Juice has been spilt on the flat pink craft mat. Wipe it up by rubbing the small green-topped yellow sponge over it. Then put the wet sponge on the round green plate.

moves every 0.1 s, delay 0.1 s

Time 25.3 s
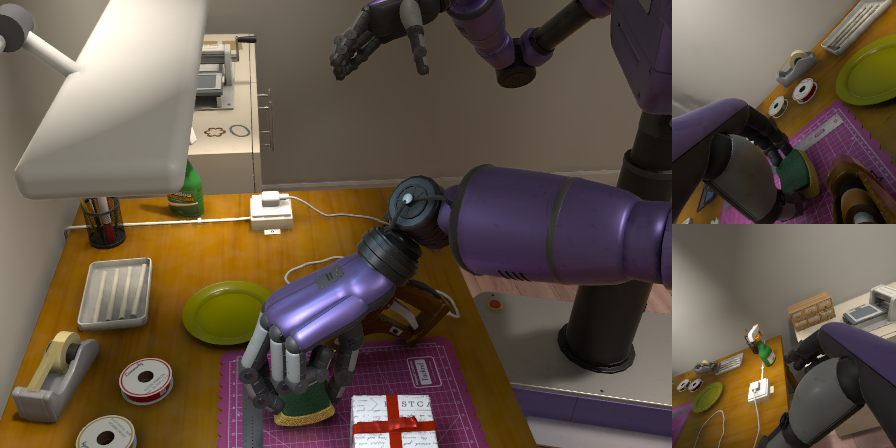C535 R528646620483555418403506525168t526482716i537682718m507683719r478684713l451681680e641686734 L490698424494597478597511521066t526466718i542373720m511376719r483429613l463431603e629597378

L476476526
L471477530
L474480528499500499500
L483488519
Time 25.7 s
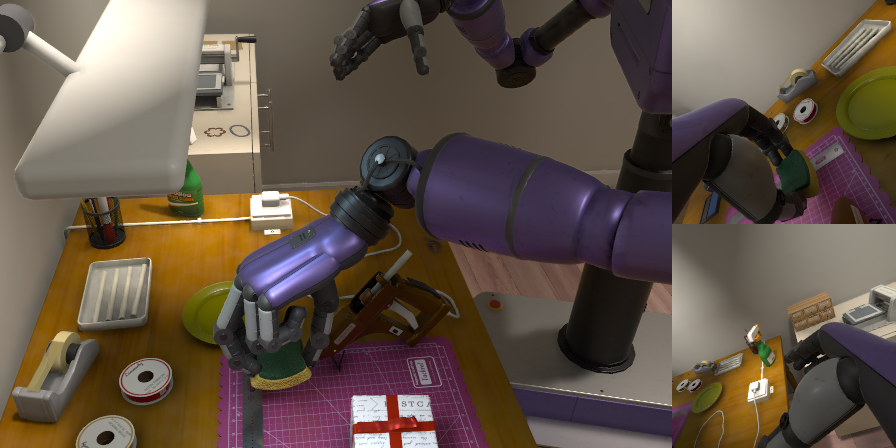C535 R528646620482555418403506525168t526482716i537682718m507683719r478684713l451681680e641686734 L479689436496597478597508521066t526466718i542373720m511376719r483429613l463431603e617604383

L490492510
L496496504
R502499500
hold
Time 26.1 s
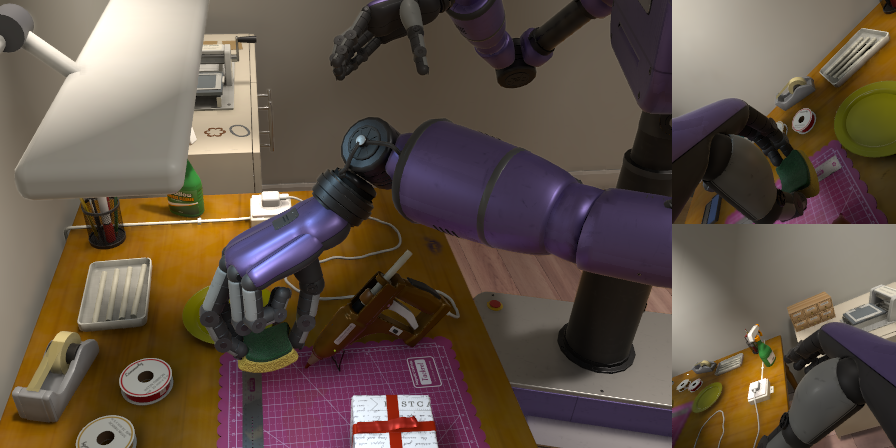C535 R528646620482555418403506525168t526482716i537682718m507683719r478684713l451681680e642686734 L476687438496597477597509521066t526466718i542373720m511376719r483429613l463431603e613606385

hold
L499499505
L495500512501500500500
L489501523
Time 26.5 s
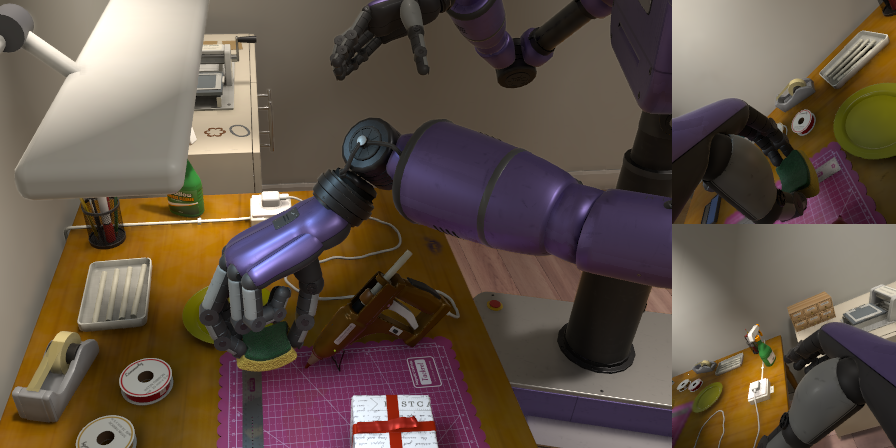C535 R528646620482555418403506525168t526482716i537682718m507683719r478684713l451681680e642686734 L475688440495598478597509521066t526466718i542373720m511376719r483429613l463431603e611607386

L484502532500500499500
L479502542e451527533
L476502548499500499500e446525539
L476502550499501499500e447526543
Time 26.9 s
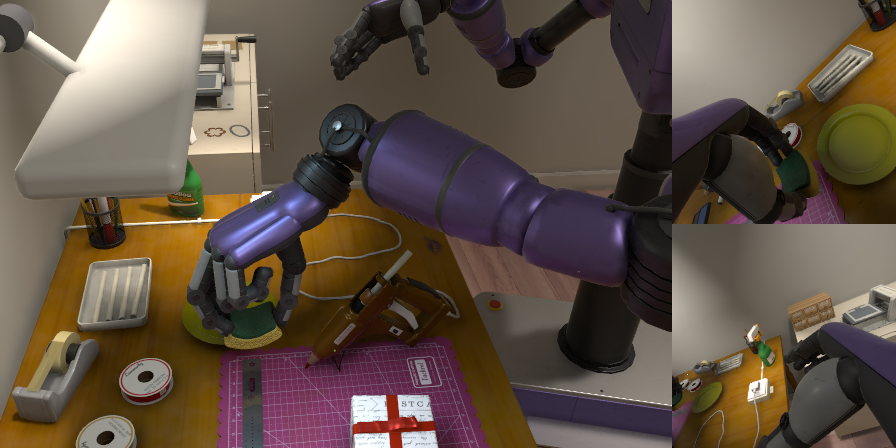C535 R528646620482555418403506525168t526482716i537682718m507683719r478684713l451681680e642686734 L467689457498598479597507522066t526466718i542373720m511376719r483429613l463431603e596615396

L476502548500501499500e452525543
L480505541e461522539
L485509532e470518533
L490513522e479514525
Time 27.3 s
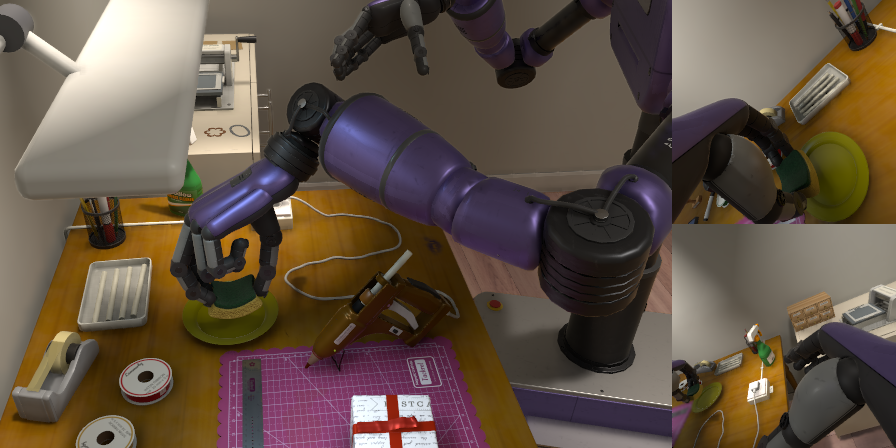C535 R528646620482555418403506525168t526482716i537682718m507683719r478684713l451681680e641686734 L457693476501598478598504521066t526466718i542373720m511376719r483429613l463431603e580623410

L494518514
L497522507
L500524502
L501519500
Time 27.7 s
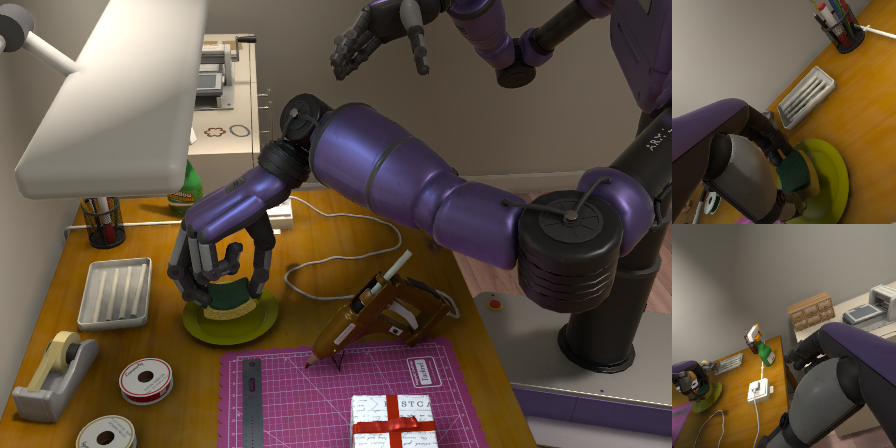C535 R528646620482555418403506525168t526482716i537682718m507683719r478684713l451681680e641686734 L455702479500598478598505521066t526466718i542373720m511376719r483429613l463431603e578627414

L502514500
L502507499
L502502499500500500500
hold
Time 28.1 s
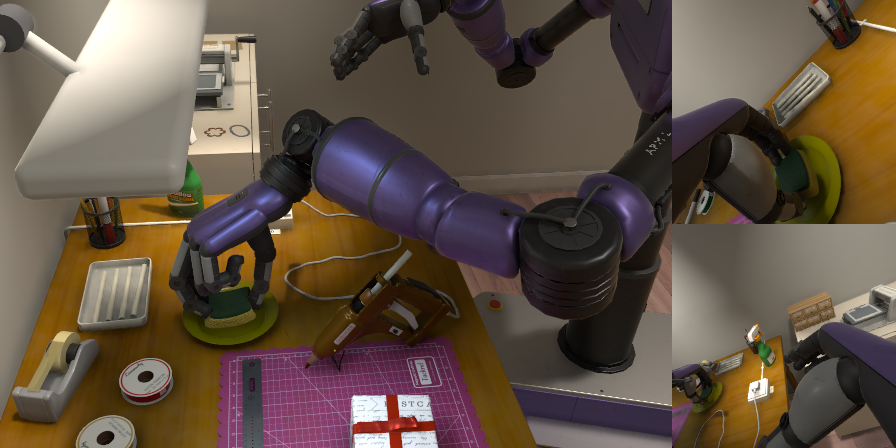C535 R528646620483555418403506525168t526482716i537682718m507683719r478684713l451681680e641686734 L455705479499598478598506521066t526466718i542373720m511376719r483429613l463431603e579628414

hold
Lm500502500
Lt500500499i499498500m500497500r500501501
Lt500508500i499489500m500487500r500501502l500500501
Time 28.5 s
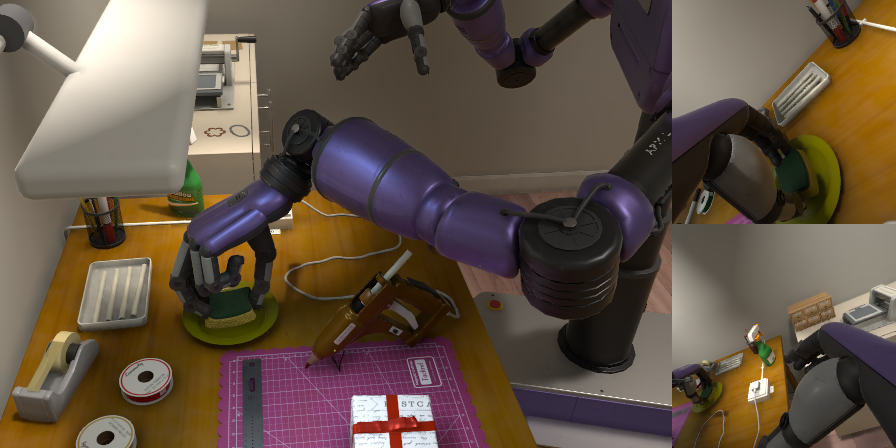C535 R528646620483555418403506525168t526482716i537682718m507683719r478684713l451681680e641686734 L455705479499598478598505521068t526467718i542372720m511374720r483429614l463431603e579628414

Lt500513500i500484500m500481500
Lt501512500i500486499m500484499l500501501
Lt500508499i500491499m500490499
Lt500503500i500498500m500498500
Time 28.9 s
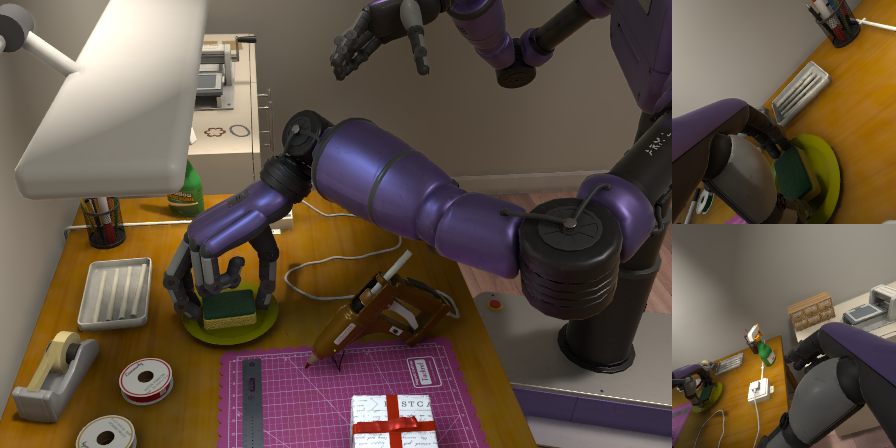C535 R528646620483555418403506525168t526482716i537682718m507683719r478684713l451681680e641686734 L455705479499598479598505521103t526482718i542353719m511353719r483430615l462432604e579628414

Li500501500
Lt500499500
L501494500
L501487500
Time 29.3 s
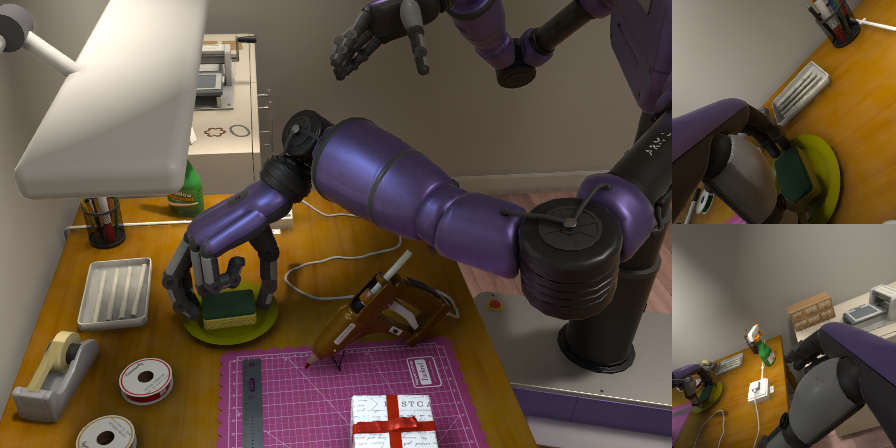C535 R528646620483555418403506525168t526482716i537682718m507683719r478684713l451681680e641686734 L455705479499598479598505521101t526482718i542355719m511355719r483430615l462432604e579628414

L502476500
L504467500e491490505
L510458500
L517454501
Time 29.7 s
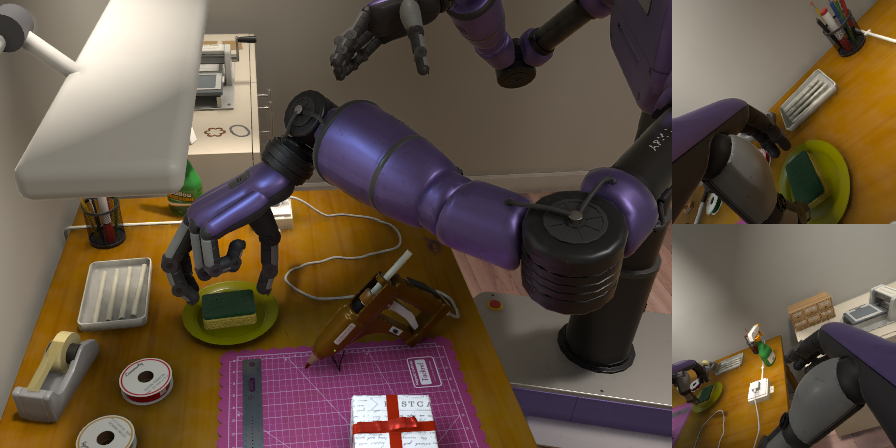C535 R528646620483555418403506525168t526482716i537682718m507683719r478684713l451681680e641686734 L457692479498598479598506521100t526481718i542355719m511355719r483430615l462432604e579623412

L522459502
L522469502
L516480500
L510488500
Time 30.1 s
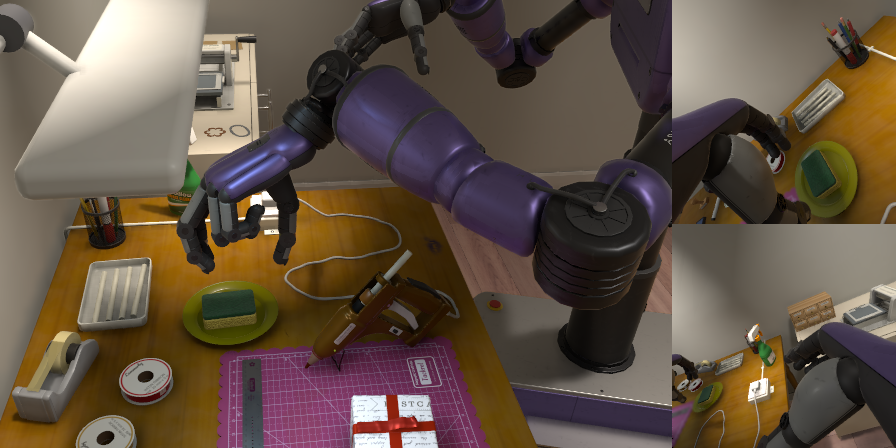C535 R528646620483555418403506525168t526482716i537682718m507683719r478684713l451681680e642686734 L466677480497598479598507521100t526481718i542355719m511355719r483430615l462432604e582619408

L505494500
hold
hold
hold
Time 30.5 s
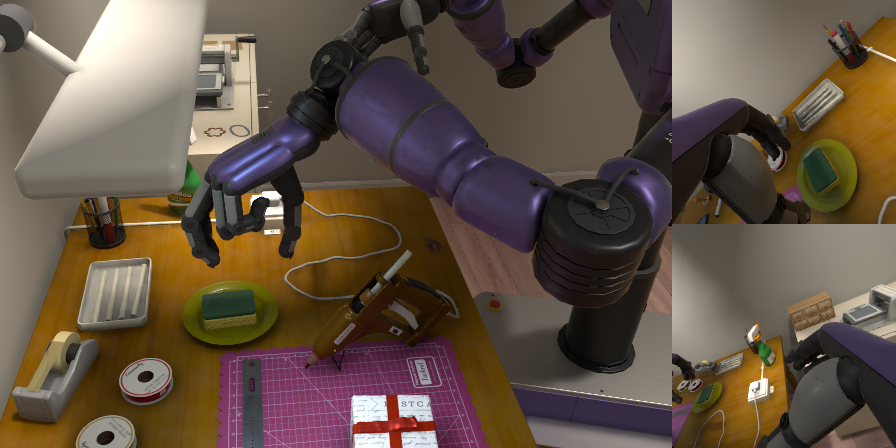C535 R528646620483555418403506525168t526482716i537682718m507683719r478684713l451681680e641686734 L466676480499598479598505521100t526481718i542355719m511355719r483430615l462432604e581618408

hold
hold
hold
hold
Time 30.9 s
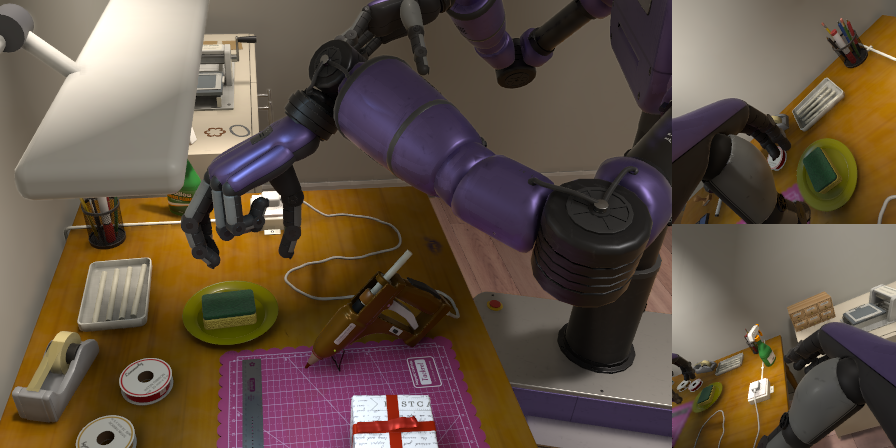C535 R528646620483555418403506525168t526482716i537682718m507683719r478684713l451681680e641686734 L466676480499598479598505521100t526481718i542355719m511355719r483430615l462432604e581618408

hold
hold
hold
hold
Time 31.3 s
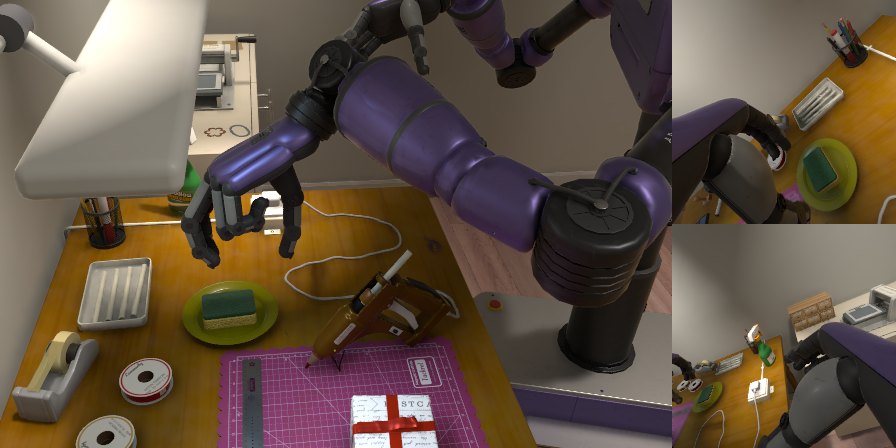C535 R528646620483555418403506525168t526482716i537682718m507683719r478684713l451681680e641686734 L466676480499598479598505521100t526481718i542355719m511355719r483430615l462432604e581618408

hold
hold
hold
hold
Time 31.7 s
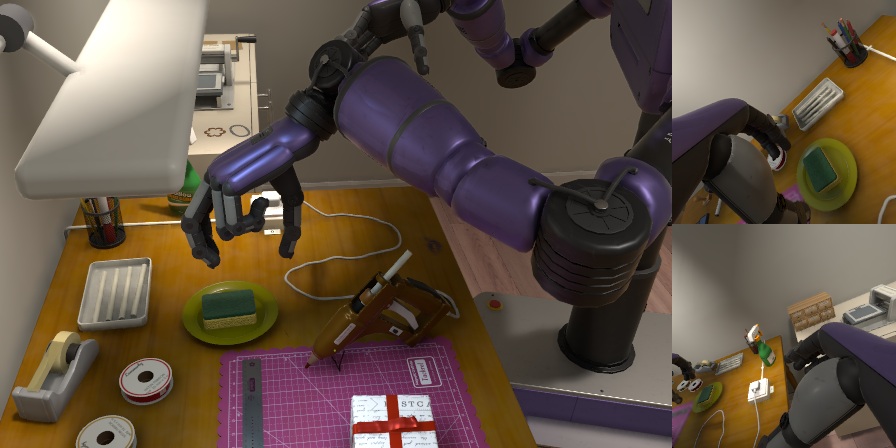C535 R528646620483555418403506525168t526482716i537682718m507683719r478684713l451681680e641686734 L466676480499598479598505521100t526481718i542355719m511355719r483430615l462432604e581618408

done
